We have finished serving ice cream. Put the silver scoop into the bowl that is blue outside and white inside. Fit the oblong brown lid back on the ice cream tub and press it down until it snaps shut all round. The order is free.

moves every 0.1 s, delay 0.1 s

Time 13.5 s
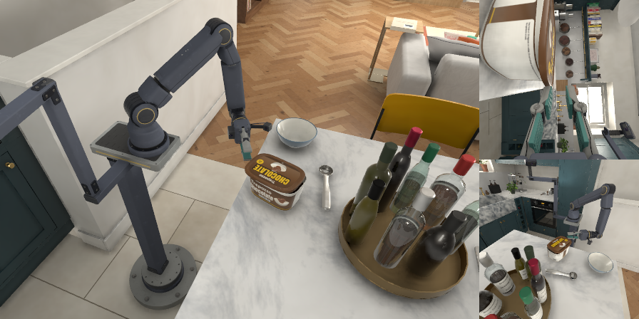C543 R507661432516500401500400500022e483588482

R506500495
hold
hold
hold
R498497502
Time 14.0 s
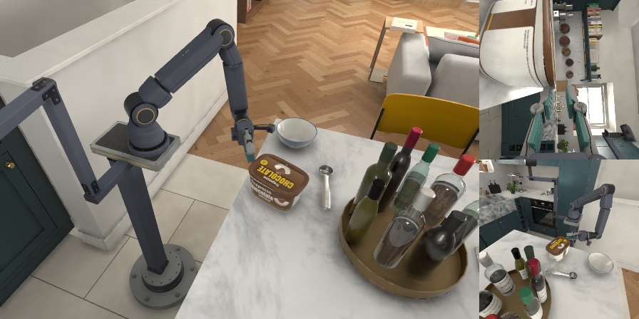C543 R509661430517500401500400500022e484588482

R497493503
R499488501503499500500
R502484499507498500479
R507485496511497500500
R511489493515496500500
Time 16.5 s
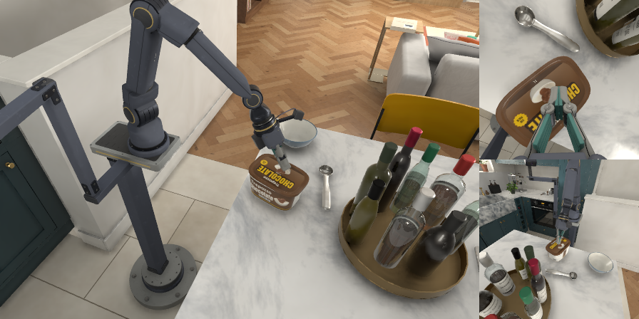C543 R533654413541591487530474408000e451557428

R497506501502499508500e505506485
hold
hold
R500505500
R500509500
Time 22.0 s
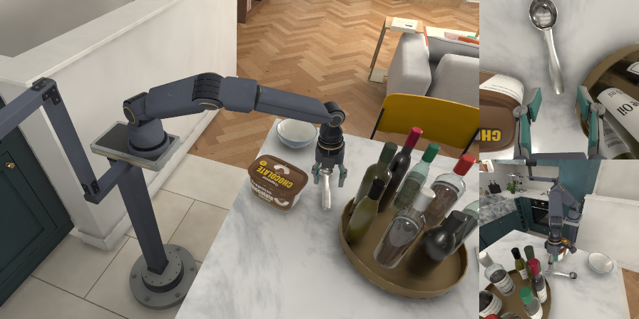C543 R566667408516599498596484476057e485594406

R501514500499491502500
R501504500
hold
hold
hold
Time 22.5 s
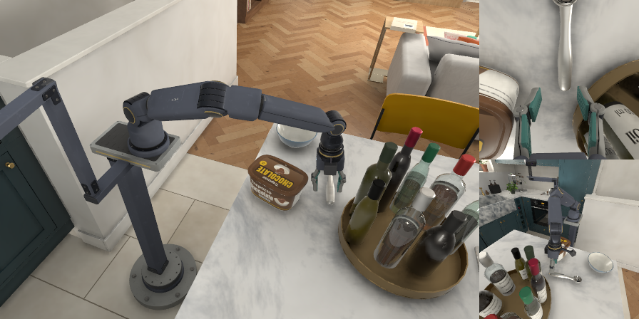C543 R566670408514599498598486484057e486596405

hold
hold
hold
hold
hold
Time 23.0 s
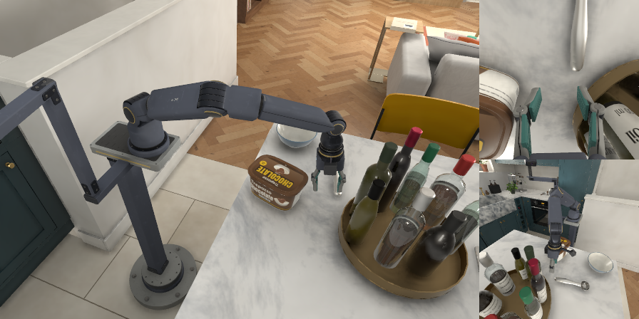C543 R566670408514599498598486483057e486596405

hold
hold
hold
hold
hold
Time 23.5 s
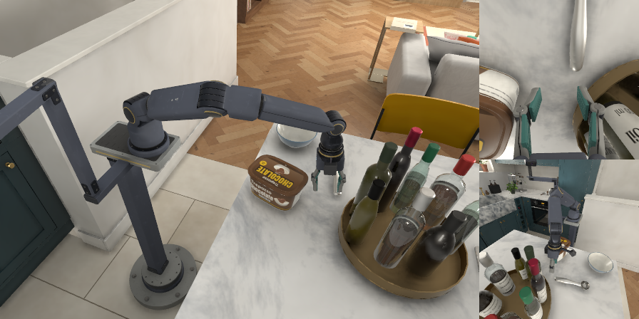C543 R566670408514599498598486483057e486596405

R511500511507499499500
R522500521515498497500
R524503523517498497500
R521506520514499497500
R516513516509500498500
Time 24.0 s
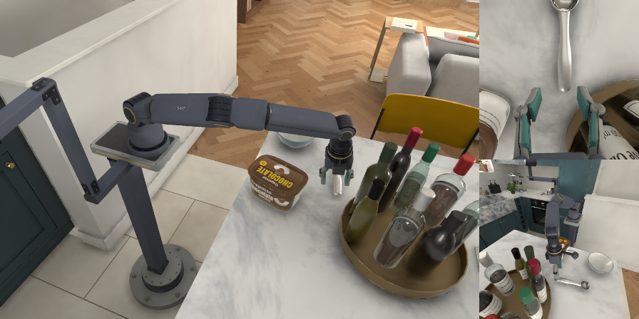C543 R576672417517596520598486483057e492607406

R511518512505500499500
R507521508
R505519506
R502512502500500499500
hold
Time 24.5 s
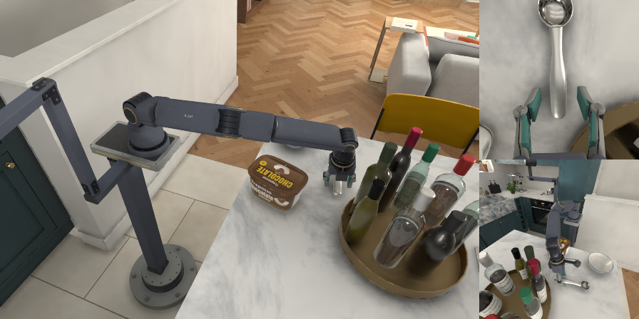C543 R579681422518595525597486482057e495615408

R500500500
hold
R500500500500500500460
R500500500500500500460
R500500500500500500460
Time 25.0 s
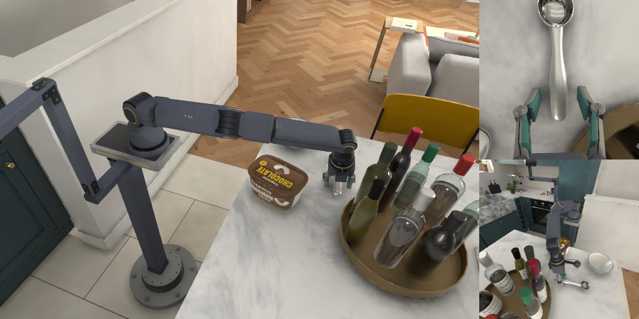C543 R579681422518595525597486482057e495615408

hold
R500500500500500500460
R500500500500500500460
R500500500500500500461
hold
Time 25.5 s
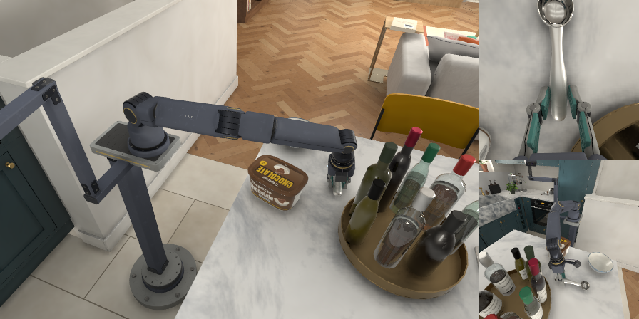C543 R579681422518595525597486482028e495615408

hold
hold
R500497500
R500483500499498500500
R500467501498496500500
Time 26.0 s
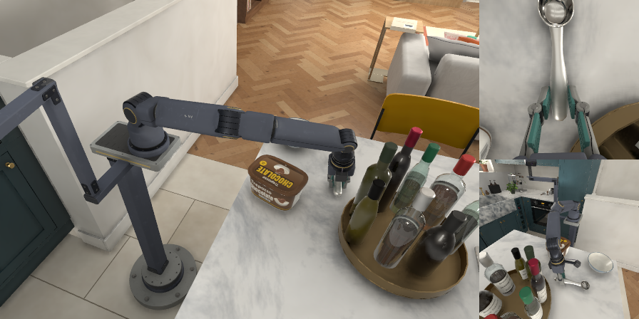C543 R579678422518595524598486483027e495614409

R499459503496492499500
R498458506494488498500
R496463511492486498500
R494470517492485498500
R491481527492484498500
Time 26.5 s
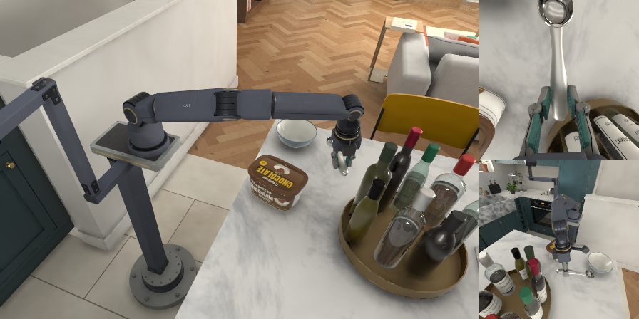C543 R577658427517597516598482508027e493602413

R488490535492484498500e493475510
R486495540492484498500
R486496541492484498500
R487496541492484498500
R487497540492485498500
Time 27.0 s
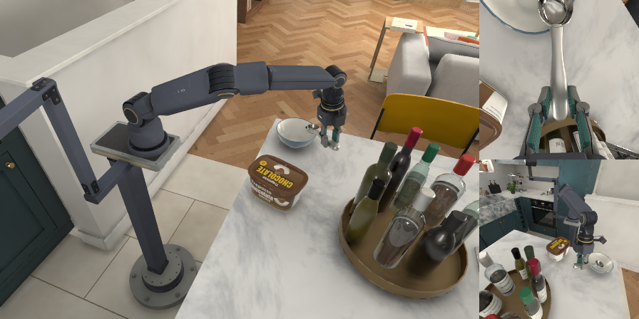C543 R570654448518598505590481540027e490590420

R487497538492485498500
R488498535492484498500
R492505525492484499500
R496512514493485499500
R498509505496491499500
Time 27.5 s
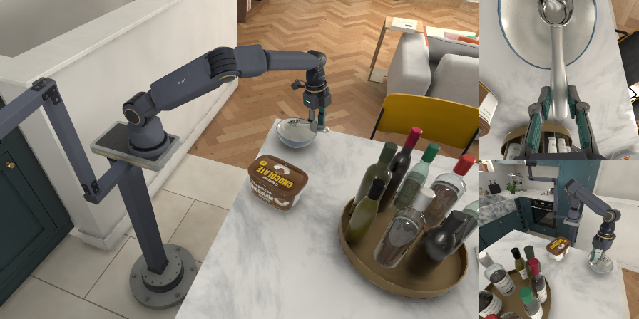C543 R565656464522597495573487567027e490586428

hold
R500499500
hold
R500501500
R500508499
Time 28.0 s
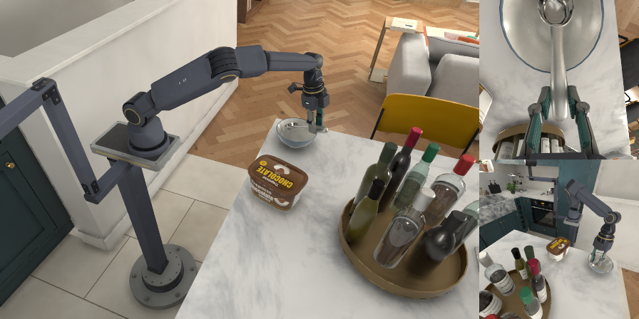C543 R564657464522597495571487569027e490586428

R501515499
R501516500500501500500
R500513501
R500507500
hold
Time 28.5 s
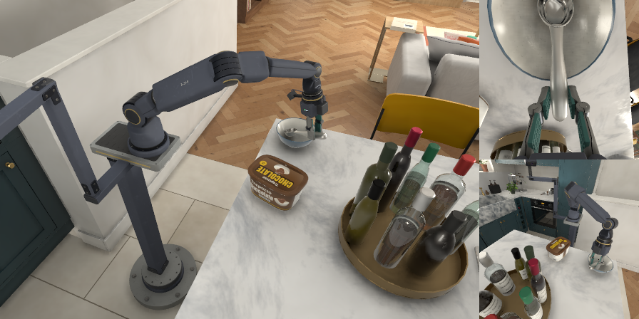C543 R565664464522597494572487568027e492589428

hold
R500499500500500499520
hold
hold
hold
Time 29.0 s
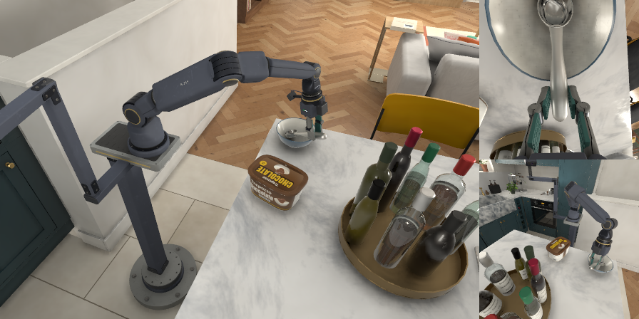C543 R565664464523597494572487568032e491588427

hold
hold
R499498500
R495487500
R489476499498500500500
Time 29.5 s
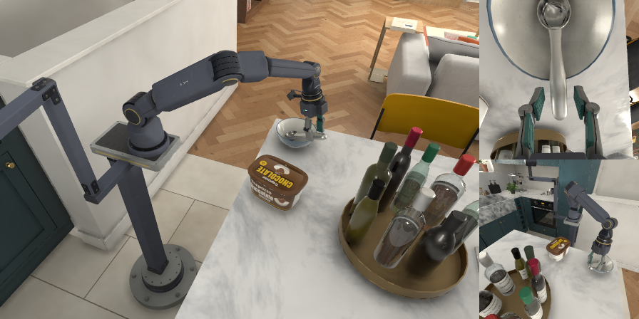C543 R564661464523597494572487568047e490587427

R479480496495501498500
R468491493493502496460
R459501488491502495460
R454506485489502495460
R452508484488503494500
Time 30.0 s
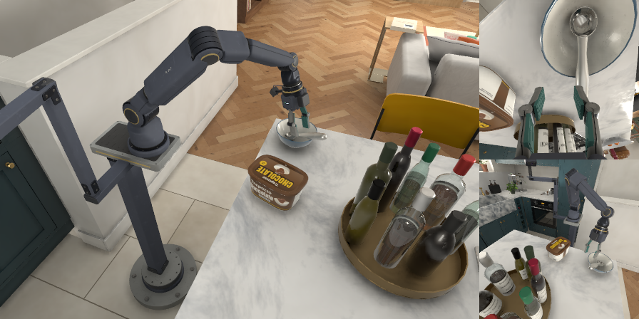C543 R545657459531593480573491568043e476571428

R452509484488503494460
R453509485488503495464
R454509484488503495500
R461511481488503495500
R468513478488503495500
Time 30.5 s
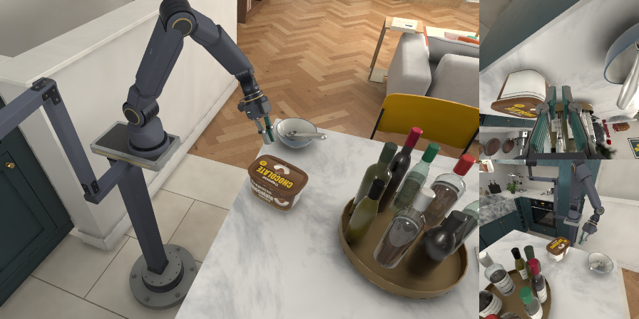C543 R521662449540581458575496566000e463560437

R475515475488503494500
R481514475489503494500
R490509485494502497500
R497503496
R500500500499500500500
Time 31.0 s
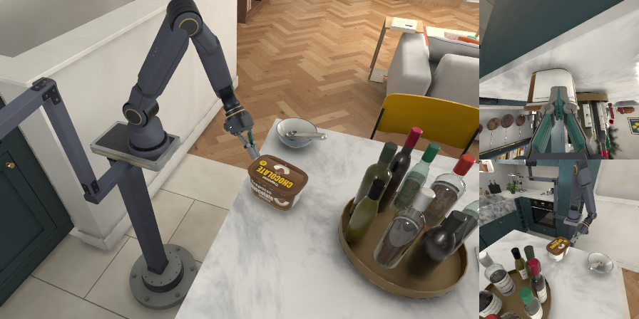C543 R512668439545571445578500563000e467563439

hold
hold
R504500494
R508499490
R507497492
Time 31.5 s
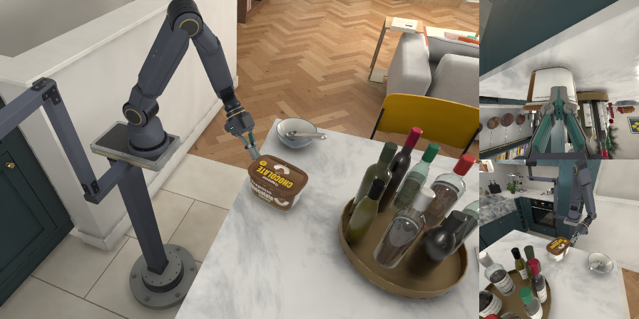C543 R514667437545570445577500563000e467563438

R504495496
R502495498500501500500
R501495499
R500496499500500500500
R500498500
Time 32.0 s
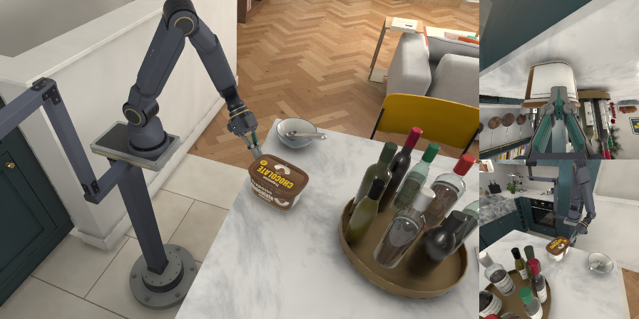C543 R515665436544571445578500563000e464561437

hold
hold
R500502500
R499504502
R496504505
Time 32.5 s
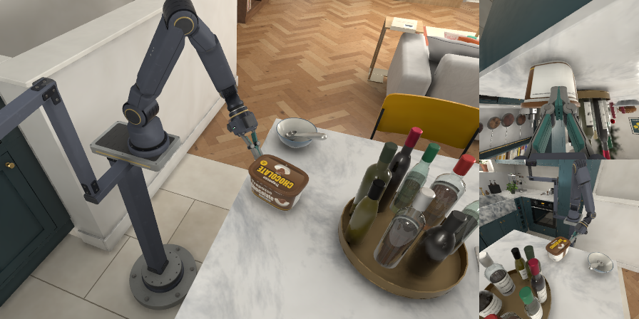C543 R515666436545571445578500563000e465562438

R492501509
R490492513502500502500
R490481514505500504540
R491469510508500506540
R492460508510500508540
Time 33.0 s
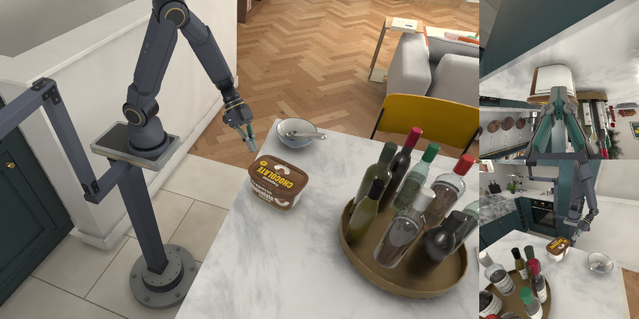C543 R510658442540577450578500563000e452556441

R494456508510500509540
R495458508510500508540
R497474506507500505540
R500492502502500501540
R500500500500500500540
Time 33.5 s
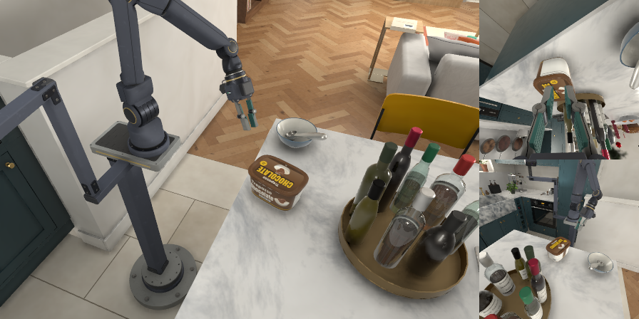C543 R508642445532586461578500563027e430551450

R499501500500500500540
R500500499500500500540
R500500499500500500540
R500500500500500500540
R500500500500500500534
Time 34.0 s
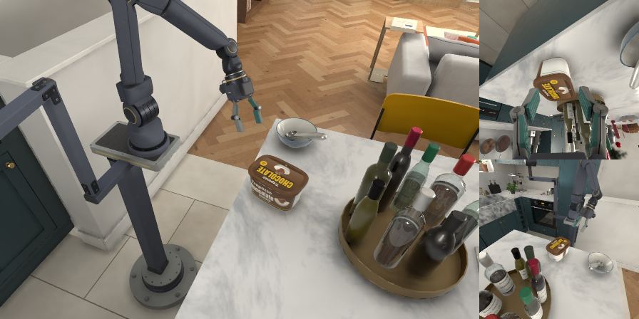C543 R508642445532587461578500563071e430551450

hold
hold
hold
hold
hold
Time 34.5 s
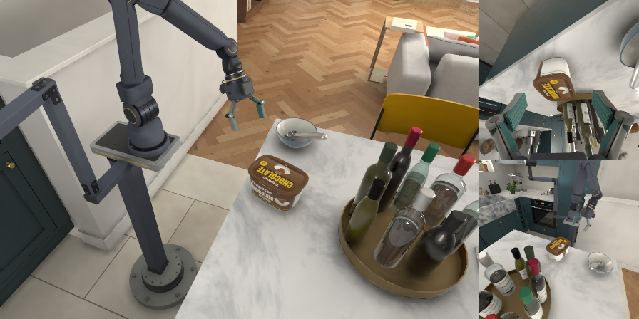C543 R508642445532587461578500563096e430551450

hold
hold
hold
hold
hold
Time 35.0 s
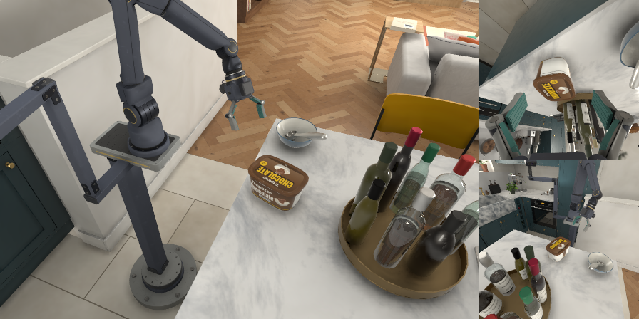C543 R508642445532587461578500563096e430551450

hold
hold
hold
hold
hold
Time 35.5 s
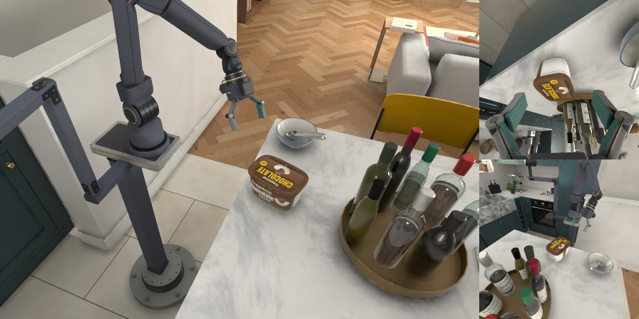C543 R508642445532587461578500563096e430551450

done
